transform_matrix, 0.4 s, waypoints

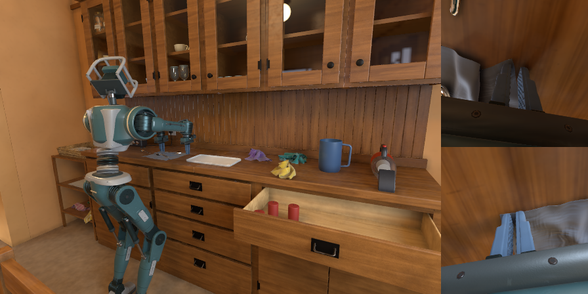R 577 -42 198, 0 0 -100, -100 -9 0, 6. L 529 191 198, 1 0 -100, 100 0 1, 12. Base. Camera -770 -1289 599, 80 56 -20, 57 -82 -3
right matrix: 0.093 -0.996 -0.004 0.577 -0.996 -0.093 0.003 -0.042 -0.003 0.004 -1.000 0.198; gripper: 0.006
left matrix: -0.003 1.000 0.009 0.529 1.000 0.003 -0.002 0.191 -0.002 0.009 -1.000 0.198; gripper: 0.012
base: 0.000 0.000 0.000

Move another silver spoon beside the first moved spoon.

right matrix: 0.093 -0.996 -0.004 0.577 -0.996 -0.093 0.003 -0.042 -0.003 0.004 -1.000 0.194; gripper: 0.008
left matrix: -0.004 1.000 0.010 0.533 1.000 0.004 -0.003 0.191 -0.003 0.010 -1.000 0.195; gripper: 0.004
